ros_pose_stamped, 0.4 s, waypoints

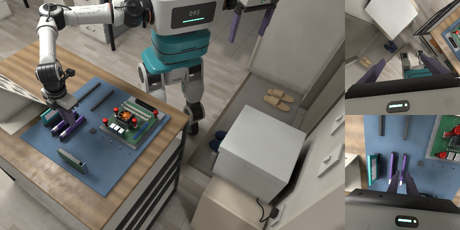R 326 -599 66, 1 0 -100, 81 58 1, 22. L 346 136 327, 0 0 -100, 0 -100 0, 128. Base. Camera 1029 -497 903, -56 28 -78, 38 92 6
right_pose: {position: {x: 0.3256, y: -0.5987, z: 0.0657}, orientation: {x: 0.456, y: 0.890, z: 0.004, w: 0.002}}
right_gripper: {position: 0.0218}
left_pose: {position: {x: 0.3464, y: 0.1360, z: 0.3269}, orientation: {x: 1.000, y: 0.000, z: 0.000, w: 0.000}}
left_gripper: {position: 0.1280}
base: {forward: 0.0000, left: 0.0000, turn_left: 0.000}

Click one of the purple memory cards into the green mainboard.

right_pose: {position: {x: 0.3266, y: -0.5976, z: 0.0406}, orientation: {x: 0.461, y: 0.888, z: -0.001, w: 0.001}}
left_pose: {position: {x: 0.3464, y: 0.1361, z: 0.3268}, orientation: {x: 1.000, y: 0.000, z: 0.000, w: 0.000}}
base: {forward: 0.0001, left: 0.0000, turn_left: 0.000}
